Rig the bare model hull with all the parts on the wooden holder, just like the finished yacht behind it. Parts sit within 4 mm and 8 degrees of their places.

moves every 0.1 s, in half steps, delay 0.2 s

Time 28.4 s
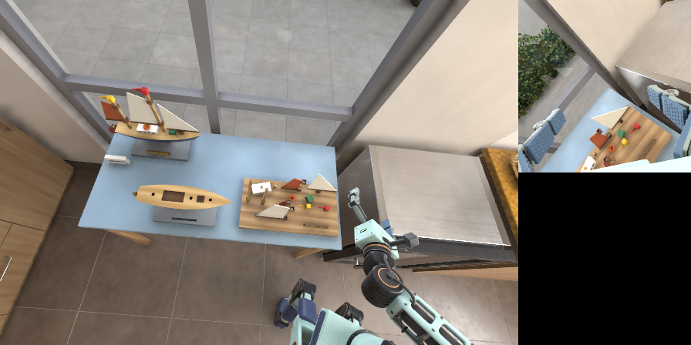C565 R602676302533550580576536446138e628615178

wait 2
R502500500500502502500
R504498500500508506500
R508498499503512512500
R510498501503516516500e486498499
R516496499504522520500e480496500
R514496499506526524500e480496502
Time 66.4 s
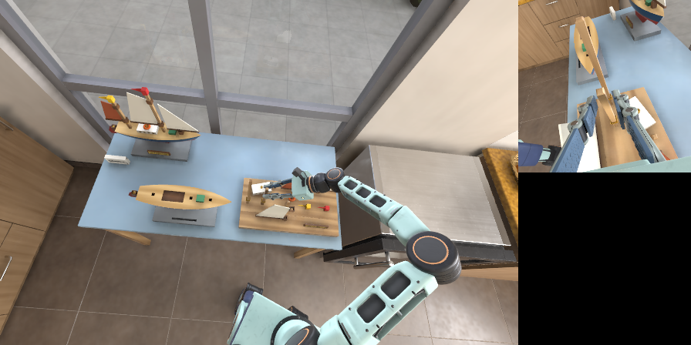C565 R528731331423563505507501600030e609635261

hold
R502500500500500500470
hold
R500500500
hold
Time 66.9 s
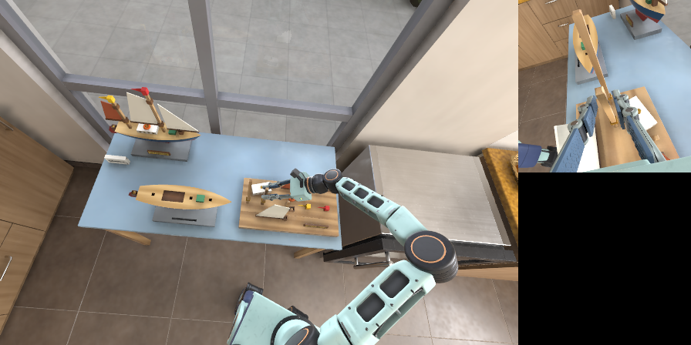C565 R528732331423564505507501600026e609636262

hold
hold
hold
hold
R500482500
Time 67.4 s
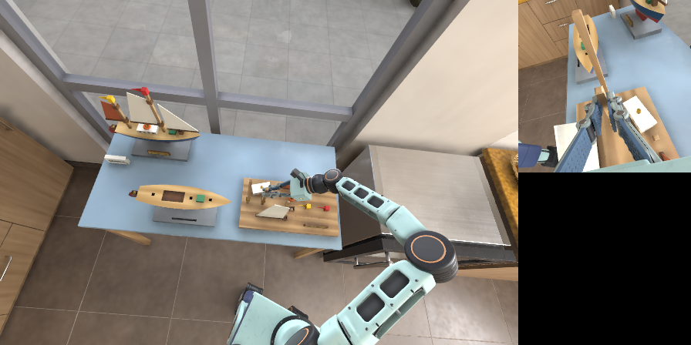C565 R527732331423564505507501600011e609636262

R500464500
R500454498
R498448498
R491436493
R481426483e488446471
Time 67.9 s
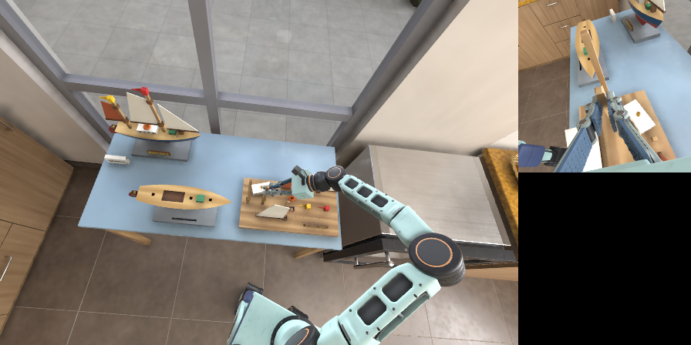C565 R527723331423564505507501600011e608629259

R466418473e485440465
R457414467e479438464
R449416468498500500500e473440464
R443422468e469444468
R436428471500498500500e466450475
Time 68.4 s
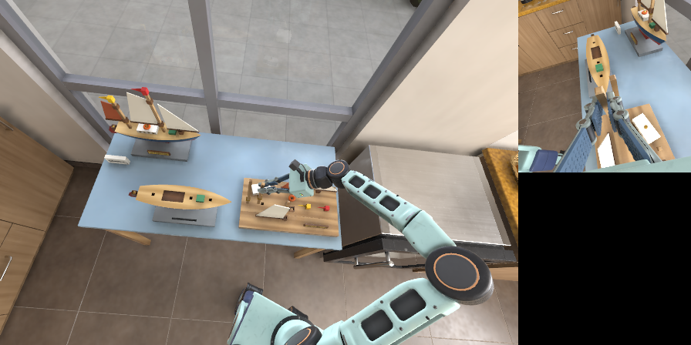C565 R518701324424564506508501600011e602612249

R426434474
R414448483
R407464491
R400478500
R398492506
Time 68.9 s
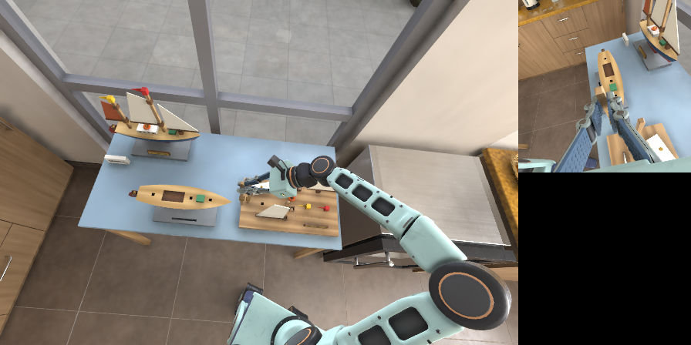C565 R497685318424565505507501600011e590601246

R399500514e456506550
R399506518e454512554
R399510522
R400510524
R398506526
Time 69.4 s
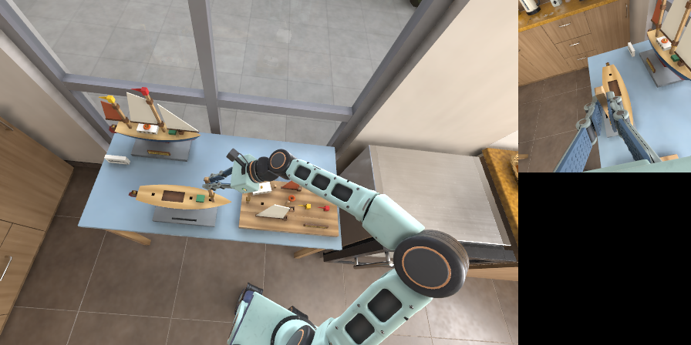C565 R469685321424565504507501600011e577602259

R402502526502500502500
R402498524
R400498524
R397500520e427524536
R397508518500500502500e426530534
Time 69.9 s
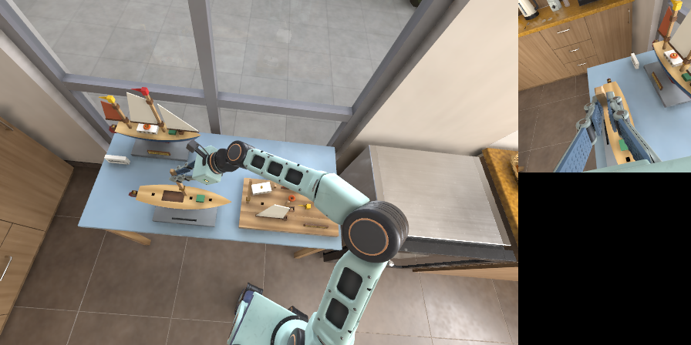C565 R442686326423564504506501600011e557606271

R403520516e424532532
R405532511e424536528
R414544509502502500500e430538526
R428550506e440540523
R456546505e461534517
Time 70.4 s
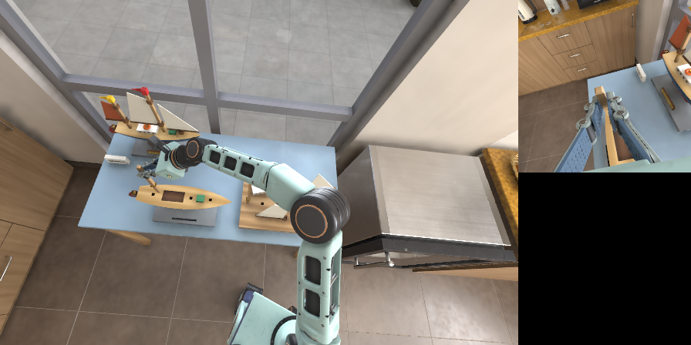C565 R415692329423564503505502600011e536615279

R480538504e483526513
R496520502
hold
hold
hold
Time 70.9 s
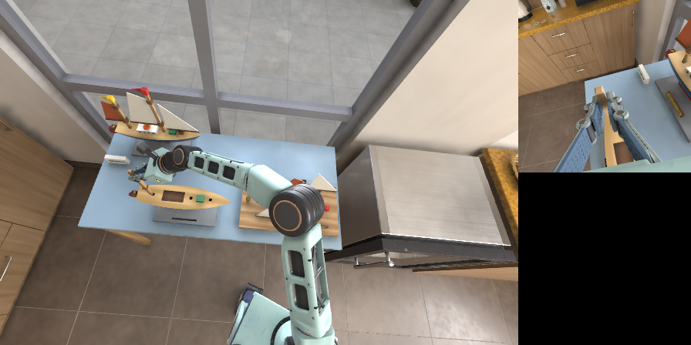C565 R409700330423564504506501600011e530621282

hold
R502512500
R502520502
R502522502
R500518500
R500520500
R500524500500500498500
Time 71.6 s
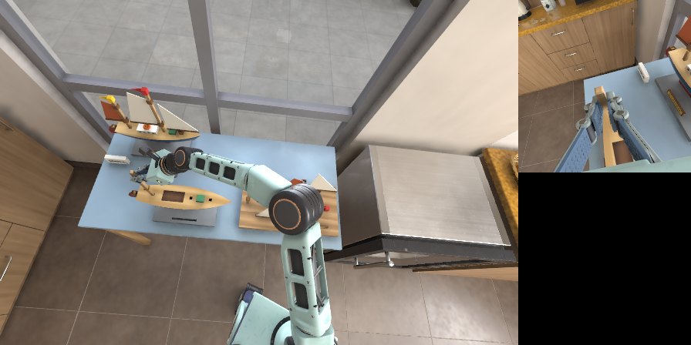C565 R409704330423564504506501600011e531623284

R500528500
R500524500
R502514500
R502504500
hold
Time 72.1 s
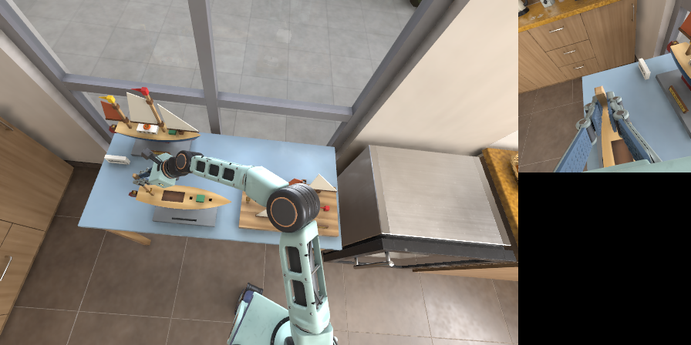C565 R409710330424564504506501600011e530626285

R500502500
hold
hold
R500502500500500500512
hold
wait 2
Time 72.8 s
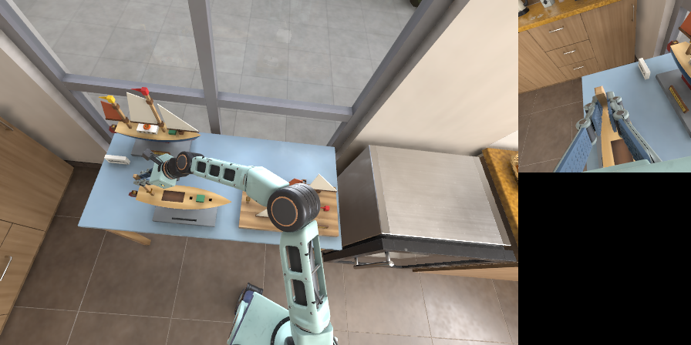C565 R409710330423564504506501600013e530626286

R500498500
hold
hold
hold
R508480499
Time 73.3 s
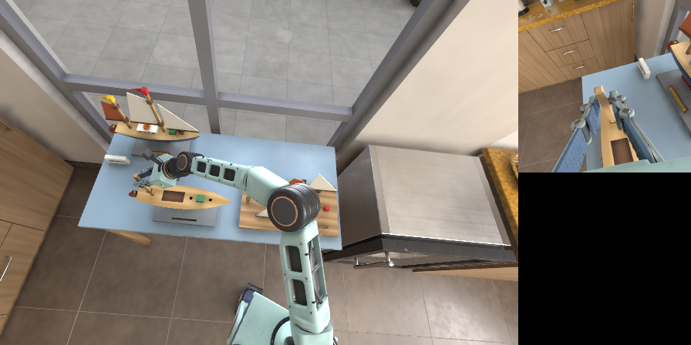C565 R409710330423564504506501600023e530626285

R516460499
R524444498
R528440498500500500540
R539448505500500498540
R553462510500498496540
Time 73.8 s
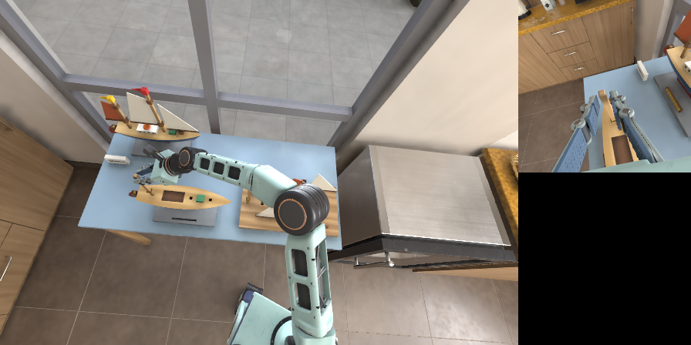C565 R414699330423564504506501600023e535619282

R574480520500496494536
R593498529499494492500e550494498
R597514531497494490500e548504504
R599524530499494488500
R597532529499492488500
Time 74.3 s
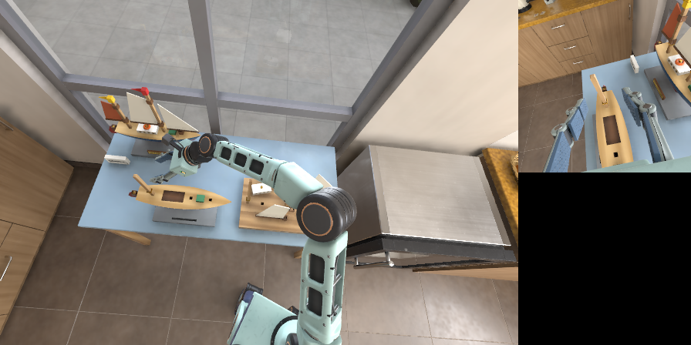C565 R435695336427569502503501600065e546614279

R594534527499492488500
R597538529499494486500
R593538529501494486500
R589538533501492486500
R591536539499490486500
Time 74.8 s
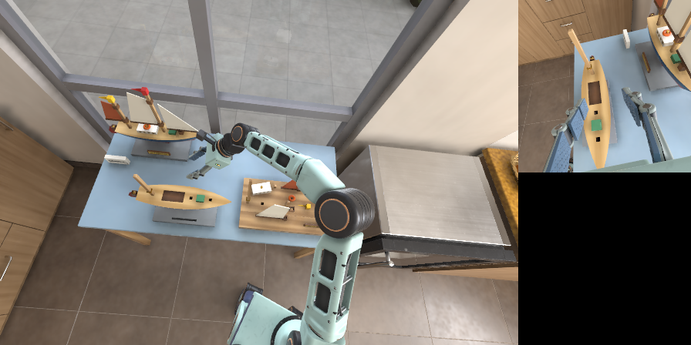C565 R461704344436577497497501600065e554617281

R591536541501490486500
R593538535501492486500e517530515
R592542527501492486500e523530512
R592548517501492488500
R589554507501494490500
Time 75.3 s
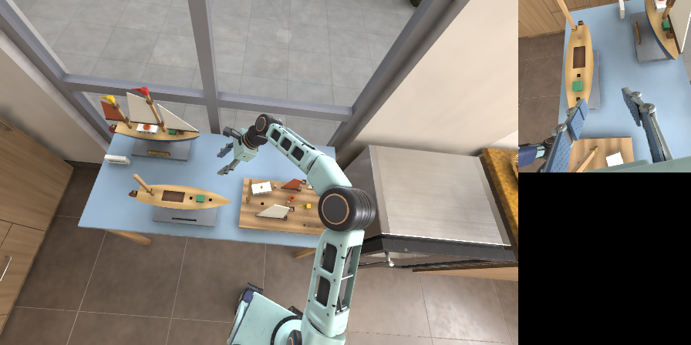C565 R486715354446584493488501599065e559624285

R588558499501494492500
R584560491501494492500
R583564489501494492500
R579566486501494492500
R577572484501496492500
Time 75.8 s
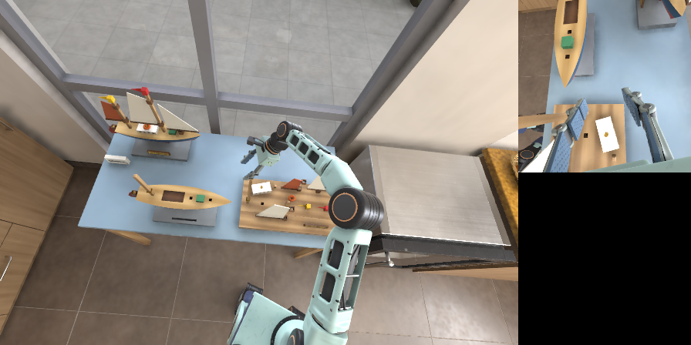C565 R509731354453588491482501598065e568630285

R567572483502496494500
R553568484502496496500e528532504
R533556489e520528504
R514540495500500498500e506520506
R504520498e500510504
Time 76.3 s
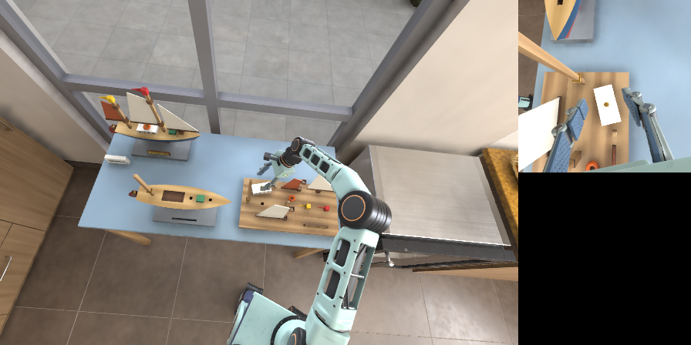C565 R525749350457590490479501598065e575637286

hold
hold
hold
R496520500
R492540499
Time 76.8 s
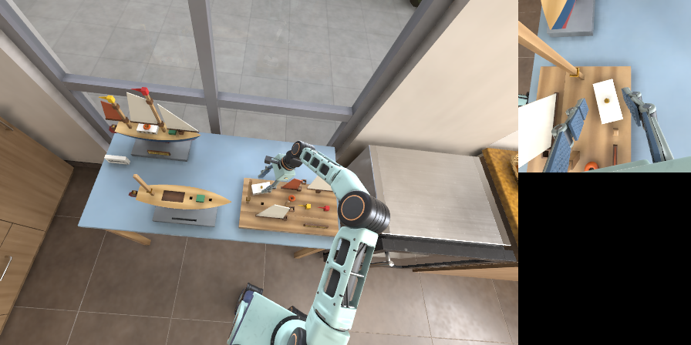C565 R526752349458590490479501598065e576638286

R490550499500498498500
R492546499
R492538499
R496528498
R498514498
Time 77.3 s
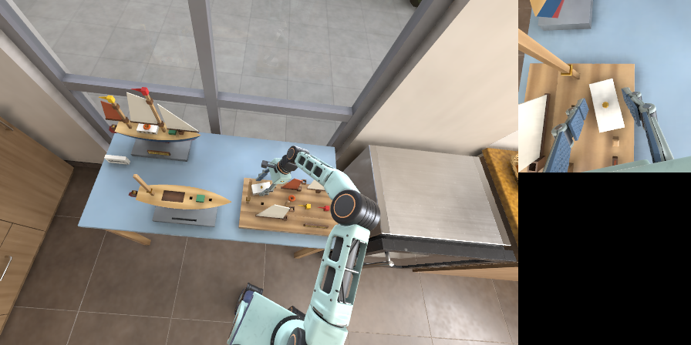C565 R523763349459590490478501598065e573646290

hold
hold
hold
R500500500502500500460
R500500500502500500460
R500500500500500500460
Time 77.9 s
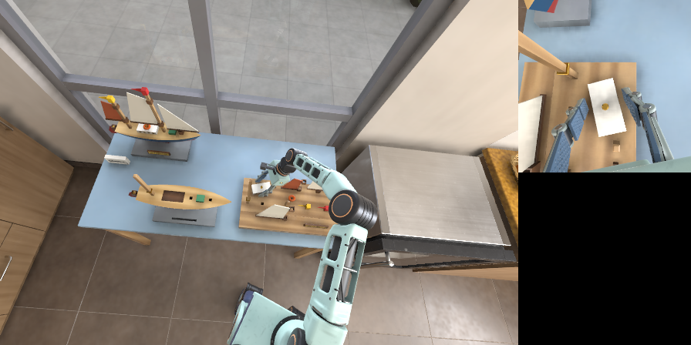C565 R523765349459590490478501598065e573646290

R500500502500500500460
R500500500500500500460
R500500500500500500490
R500500500500500500490
R500500500500500500490
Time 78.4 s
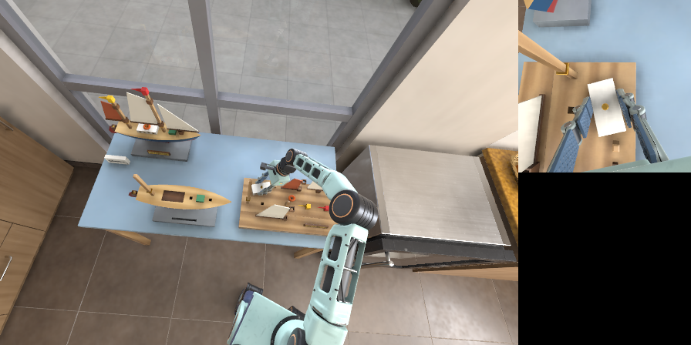C565 R523765349459591491478500598045e573646290

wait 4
R498482500
R492462503
R472444506500502500500
R449438512
R429442516e460476505
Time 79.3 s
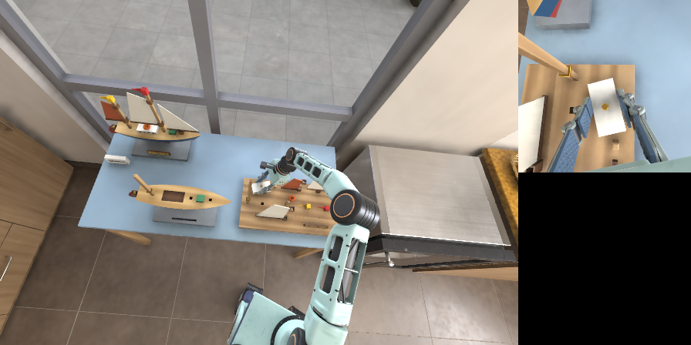C565 R522759349459591491479500598045e572641289

R415446519500502500500e454480506
R409452515500504500500e446482506
R409456513500504500500e444486506
R404458507500504500500e444486504
R404462501500506500500
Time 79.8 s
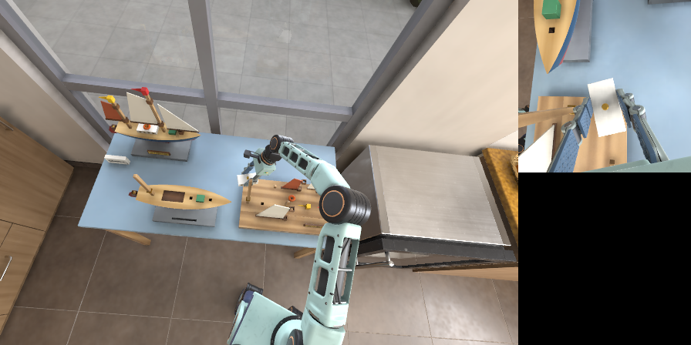C565 R501745353459591491481501598045e559635290

R405468491500510502500
R404472483500510502500
R406472473500510500500
R407474469500510500500
R405472467500510500500
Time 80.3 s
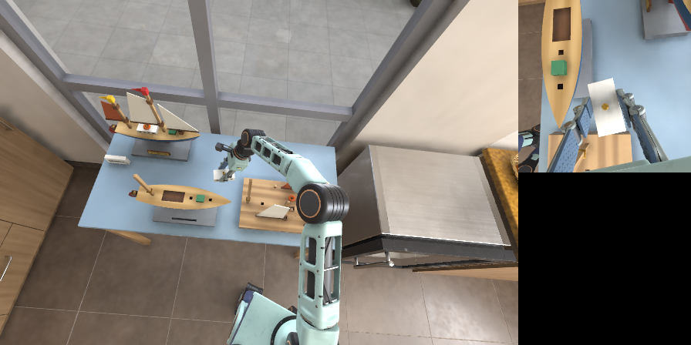C565 R475736350459591494488501599045e544629288

R407476467500510500500
R407484465500510500500
R407490461500510502500
R410502457500510502500e449492486
R412514453500510502500e449498486
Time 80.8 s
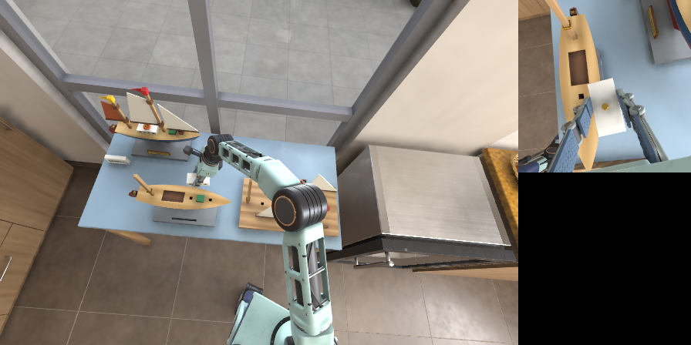C565 R449730341459591498497502600045e528624284

R422528456500508502500e447506488
R435538461500508502500e453512492
R460536477e472516498
R481532487e484516503
R496516496e496508502
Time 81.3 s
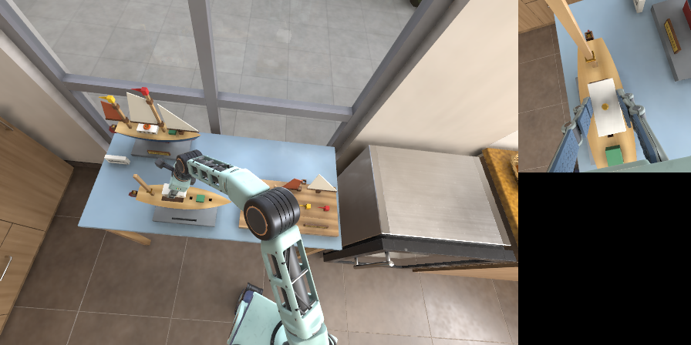C565 R429736329458591501506502600045e515626281

R500504500e500502502
hold
R500500500
hold
hold
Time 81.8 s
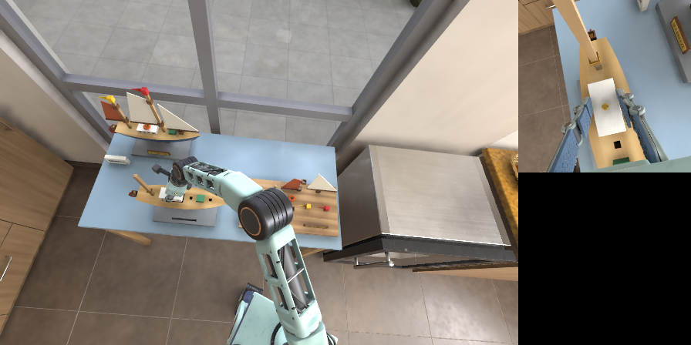C565 R428740328458591501506502600045e515627281

R502508500
R502516502500502498500
R500518502
R500514500502500500500
R500510500
R500510500
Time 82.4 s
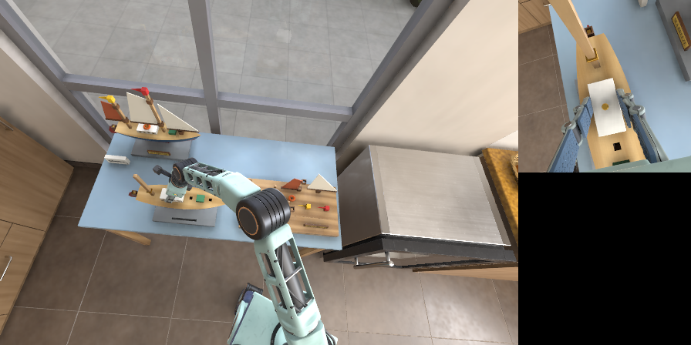C565 R428743329458591502507501600045e514629282

hold
hold
hold
R500500500498500500512
hold
hold
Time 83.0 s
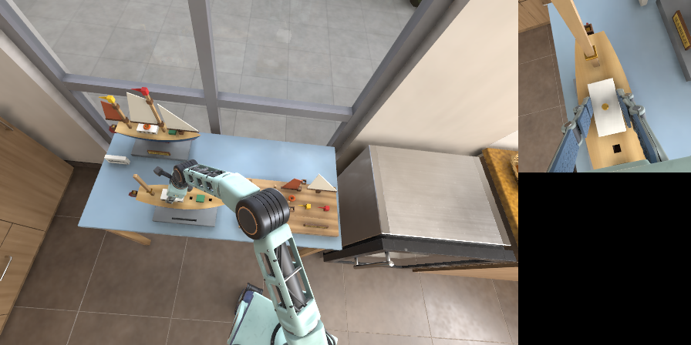C565 R428744329458591502507501600045e513630282

hold
hold
hold
R504480498
R508458497
R512440499
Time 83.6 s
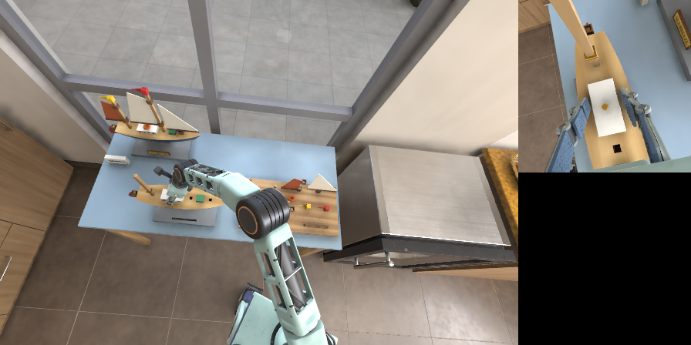C565 R428743328458591501507502600057e514629282

R516436501500500500540
R527434506500502502540e537460487
R543438509500502506540
R566446517501506510540
R582454522501512512540
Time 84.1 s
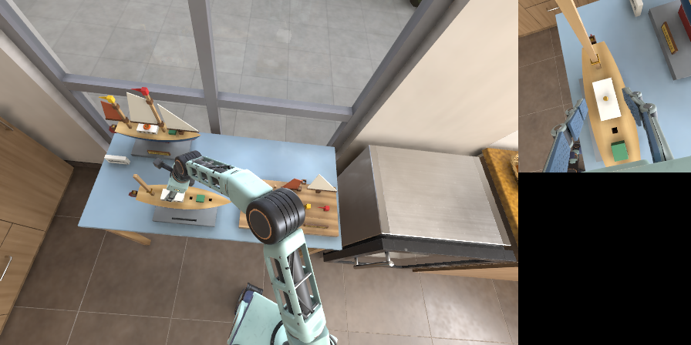C565 R435726329456590503508501600079e523617278

R594460519501516514537
R597464512501520514500
R597466506501524514500
R596466499503526512500
R598466494503528512500
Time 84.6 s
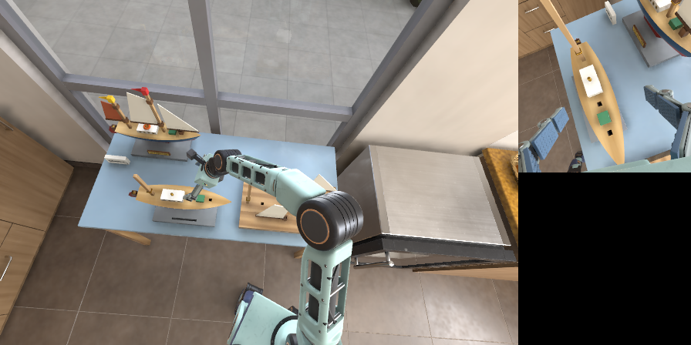C565 R459715334446583513525501597130e547606272

R596470491503530510500
R600474492503530510500
R600476494503526510500e580482446
R604480498503522508500e582492449
R604484502504520506500
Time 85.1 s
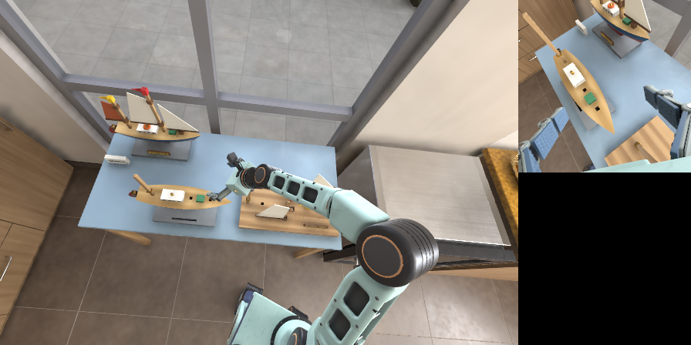C565 R486706332444577531550501587130e568597257

R605490506504516506500
R603494510502512506500
R606498516502510506500
R604502516502508506500
R602506516502506504500
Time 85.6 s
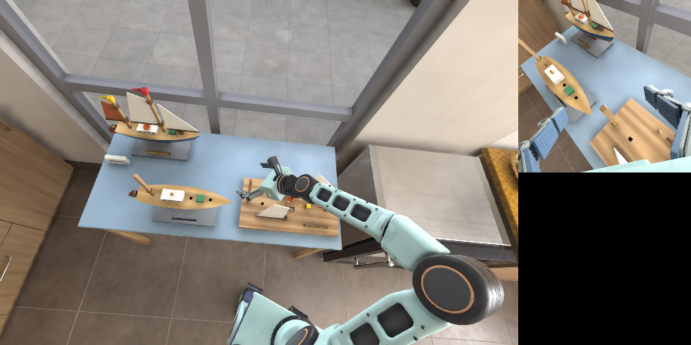C565 R515704335446573542562501578130e588599245

R604508516504506504500
R601512514504506504500e562538471
R603516514504506504500e560542471
R601522510502508504500e554540472
R599526504504510504500
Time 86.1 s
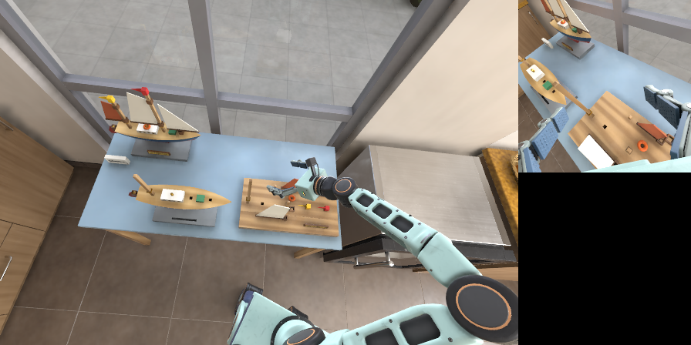C565 R543706339445568548566501575130e606608237

R600532494504514504500
R595540487504518504500
R586546475504524504500
R577552464506528504500
R564556451506532504500
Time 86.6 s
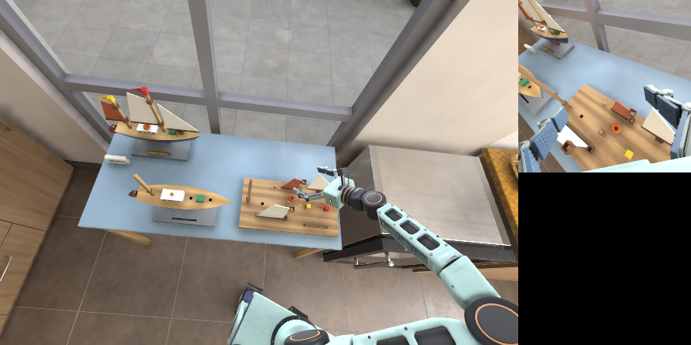C565 R569716337450564558577502564130e619620226

R552560444504534504500
R539560439504534504500
R531558437504534502500
R525560436504536502500
R519562436504536502500e518596416
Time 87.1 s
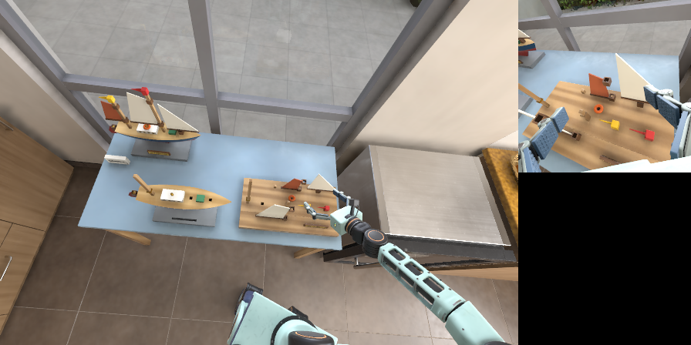C565 R583731322469559574593502537130e630639203

R515562437504536500500
R513564437504536500500
R510564443504532500500
R506564449502528500500
R503554468502522500500
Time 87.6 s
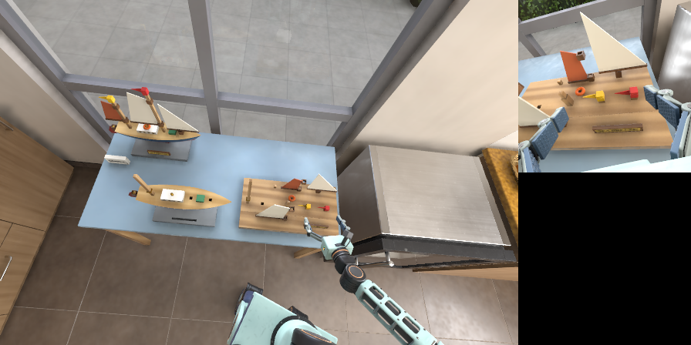C565 R587748306495555583600501505130e631669180

R501540486500512500500
R500520498
R500508500
hold
hold
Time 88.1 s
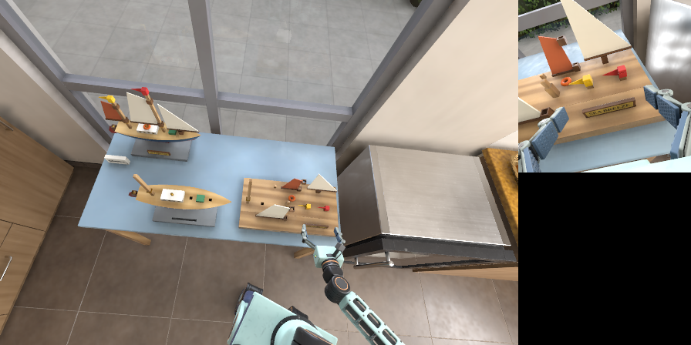C565 R588757301504554584600501494130e628683174

R503516508500502502500
R503534516
R502542520502500500500
R501538518
R503530514
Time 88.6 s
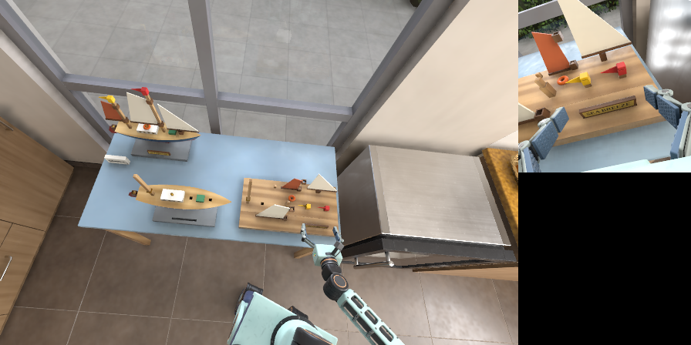C565 R588763304504554584600502494130e627690177

R503524510
hold
R500504502
hold
R498500500500500500460
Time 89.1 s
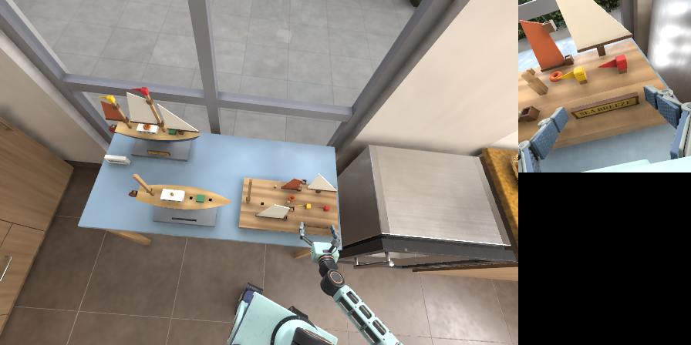C565 R588768307504554584600502494130e627695178

R498498500500500500460
R500498500500500500460
R500500500500500500460
R500500500500500500460
R500500500500500500490
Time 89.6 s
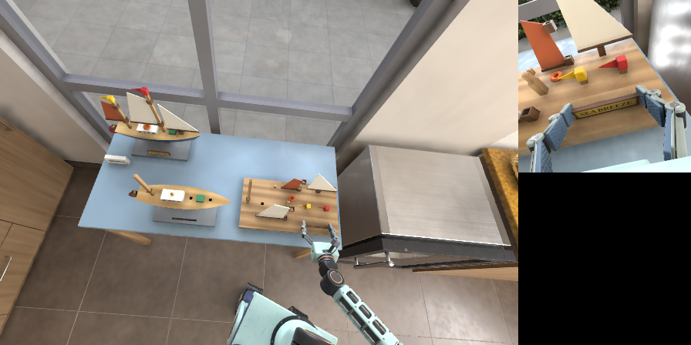C565 R588768307504554584600502494109e627695178

R500500500500500500490
R500500500500500500490
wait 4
R500482500
R502462502
R505446514500498500500
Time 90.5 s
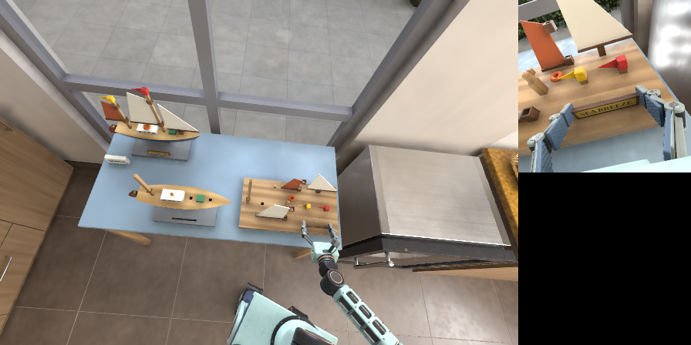C565 R588766307504554584600502494109e627694178

R508436529500492500500
R512426545500488500500
R511416559500484500500
R509418565502484500500
R507418568502484500500
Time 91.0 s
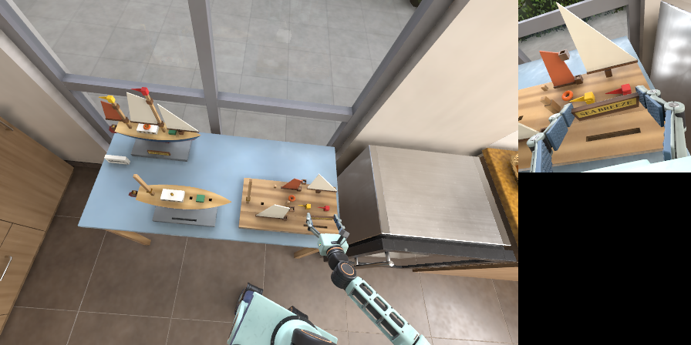C565 R590748316497554584600502502109e634672189

R503416570502484500500
R500416572502484500500
R493418571502486500500
R487418571502486500500
R479420570502488500500
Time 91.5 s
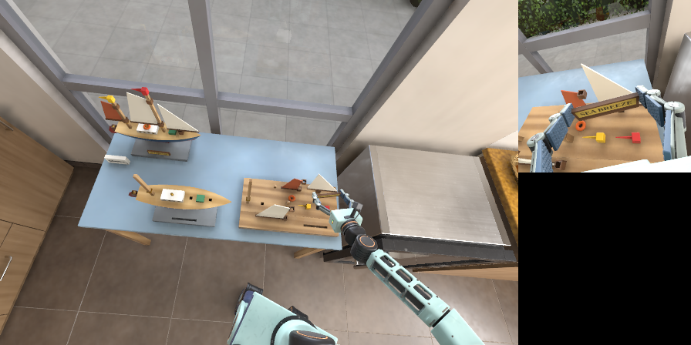C565 R590726335484554583599502517109e632645206

R471422566502490500500
R456426560
R442430555
R427442544502504500500
R416450533504508500500e462458551
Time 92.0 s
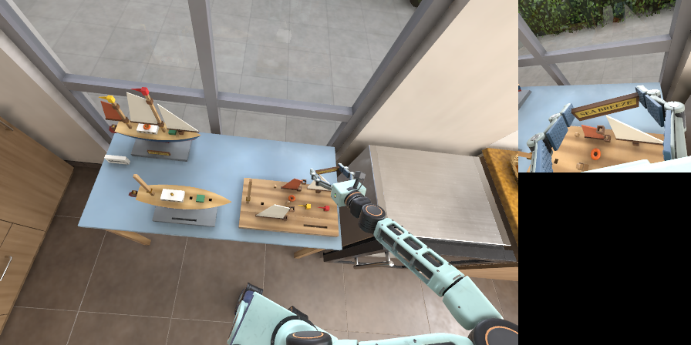C565 R580705352478553582597502524109e623625223

R407460517504512500500e462464549
R398466508502514500500e460470553
R394474498500514500500
R395480490500516500500
R398484482502516500500
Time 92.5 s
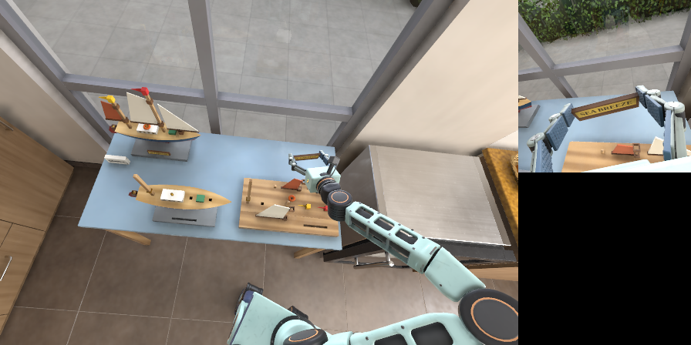C565 R554695356488552585599501513109e611615237

R398484478502516500500
R398484474500516500500
R397484468500514500500
R403484461500514500500
R406482457500514500500
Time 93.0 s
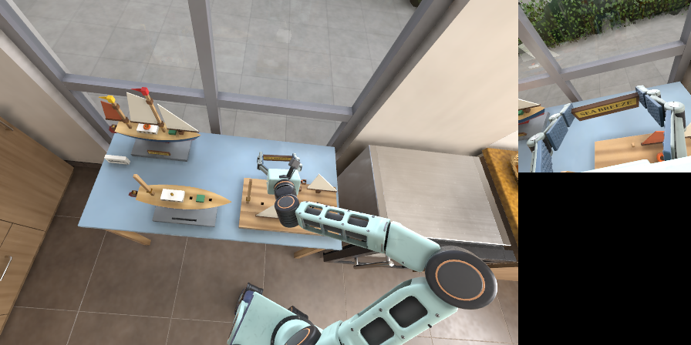C565 R527691349501551586600501498109e593609255

R406478455500510500500
R408474449500508500500
R415470444500506500500
R419470440498504500500e431484513
R423466436e436486507
